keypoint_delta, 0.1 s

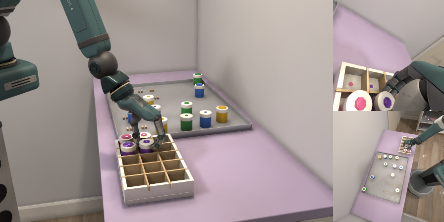R -59 440 892, 0 100 0, 90 0 -43, 34, tips 15 20 124, 21 68 125, 4 69 125. Base. Camera 504, -1 37 93, 100 2 0

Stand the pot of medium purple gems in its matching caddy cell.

R499504500514500493486500506t501509498i500495499m500497499 B500500500
